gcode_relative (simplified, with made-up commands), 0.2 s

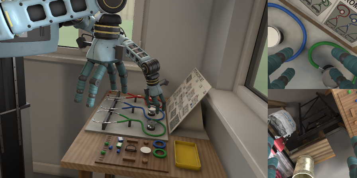R 535 -69 334, 0 0 -100, 0 100 0, 112, tips 19 -66 131, 19 66 131, -19 66 131, -19 -66 131. L 426 488 89, 15 22 -96, 88 -48 2, 56, tips 19 36 131, 19 -36 131, -19 -36 131, -19 36 131. Base. Camera 868 -474 522, -49 81 -31, 83 54 9

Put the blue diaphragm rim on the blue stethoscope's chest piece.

T2 G91 G1 X12.4 Y-20.3 Z-0.1 A-1.9 B1.3 C7.3 S56.6
